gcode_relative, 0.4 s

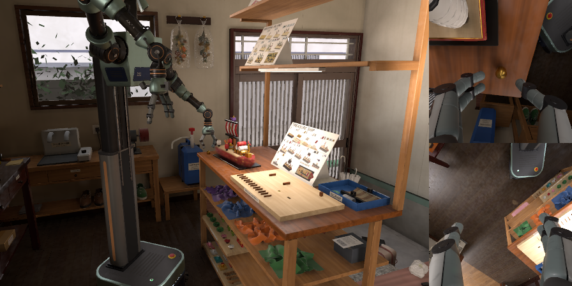R 411 -360 423, 0 0 -100, 0 100 0, 126, tips 0 -75 146, 12 74 147, -12 74 147. L 208 603 61, 0 1 -100, -71 -70 -1, 52, tips 0 35 145, 12 -34 146, -12 -34 146. Base. Camera 1013 -1340 593, -35 91 -24, 93 36 -1

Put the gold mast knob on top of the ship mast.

T2 G91 G1 X-0.8 Y-0.1 Z-28.3 A-0.1 B0.0 C0.6 S52.1
